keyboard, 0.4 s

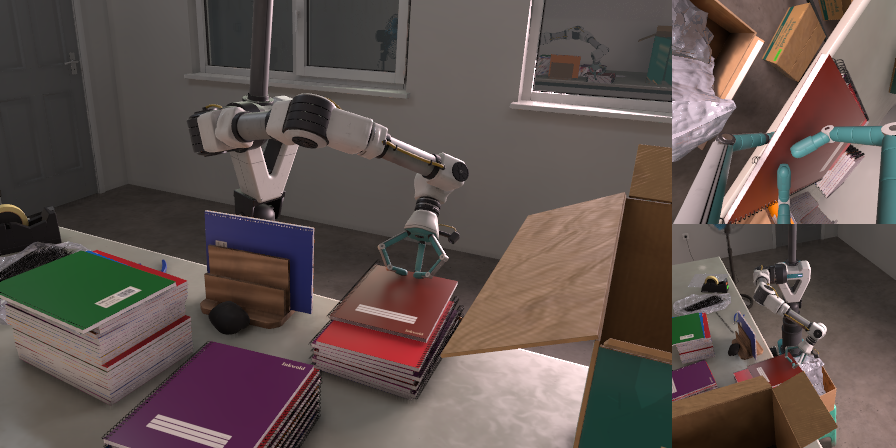R 169 625 1178, -26 74 -62, -29 -67 -68, 12, tips 0 -5 196, 14 8 146, -14 8 146. Base. Camera 1464, 1 36 93, 100 -1 0

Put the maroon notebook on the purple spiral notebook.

> z11 thumb 0 21 -12
